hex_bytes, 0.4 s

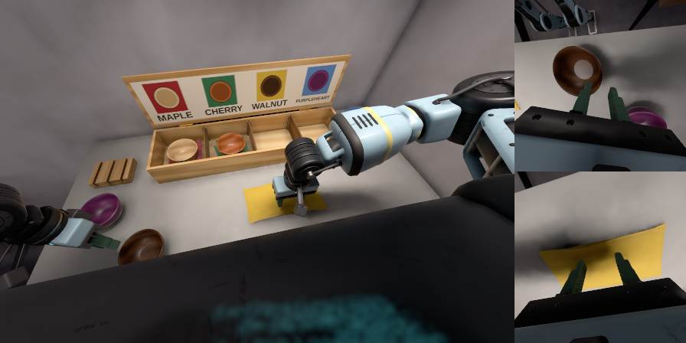R 100 495 229, 1 100 0, -98 1 -19, 53. L -374 453 94, 18 98 -2, -98 18 10, 31. Base. Head -12 55. Camera 550, 0 82 57, 100 0 0

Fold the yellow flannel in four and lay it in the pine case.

8937ED9E7800800800858803806800800804806B83800800800800800
